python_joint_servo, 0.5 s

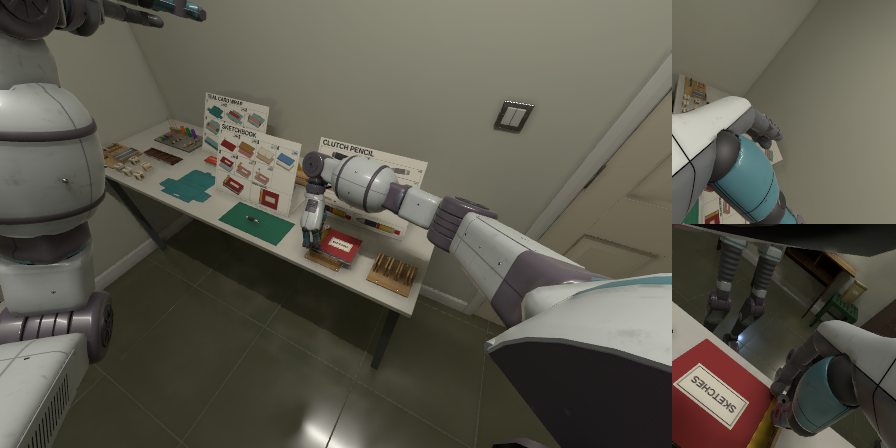R joints 61 31 -59 68 93 -99 -107, 655 -182 80, 0 -1 -100, -76 65 -1, 12, tips 21 41 154, 34 72 155, 9 75 155. L joints 63 13 -18 118 26 -89 98, 716 18 691, 47 -83 -30, -86 -51 4, 119, tips 21 14 152, 30 -130 154, 6 -130 154. Torso joints 567. Base. Head -22 46. Camera 103 -30 749, 64 -26 -72, -38 -93 0
right.servo_j([1.059, 0.541, -1.030, 1.195, 1.617, -1.736, -1.871])
right.gripper.move(0.012)
right.move_thumb(0.021, 0.041, 0.154)
right.move_index(0.034, 0.072, 0.155)
right.move_middle(0.009, 0.075, 0.155)
left.servo_j([1.097, 0.234, -0.316, 2.064, 0.453, -1.555, 1.718])
left.gripper.move(0.119)
left.move_thumb(0.021, 0.014, 0.152)
left.move_index(0.030, -0.130, 0.154)
left.move_middle(0.006, -0.130, 0.154)
torso.move(0.567)
base.move(0.000, 0.000, 0.000)
head.move(-0.386, 0.803)

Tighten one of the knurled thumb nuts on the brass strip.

right.servo_j([1.036, 0.558, -1.003, 1.217, 1.625, -1.690, -1.793])
right.gripper.move(0.000)
right.move_thumb(0.025, 0.072, 0.142)
right.move_index(0.031, 0.058, 0.149)
right.move_middle(0.008, 0.061, 0.148)
left.servo_j([1.098, 0.234, -0.316, 2.065, 0.454, -1.556, 1.718])
head.move(-0.388, 0.803)
